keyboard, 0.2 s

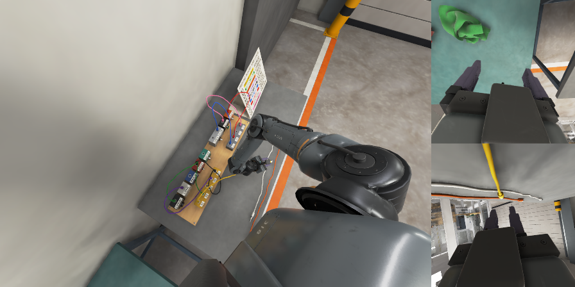R 333 912 231, 76 57 31, -37 -1 93, 28. L -447 754 -495, 0 100 0, 71 0 71, 94. Base. Head -45 68. Camera 976, 0 93 37, 100 0 0

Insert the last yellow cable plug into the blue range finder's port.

R> d18 f16 w7 x7
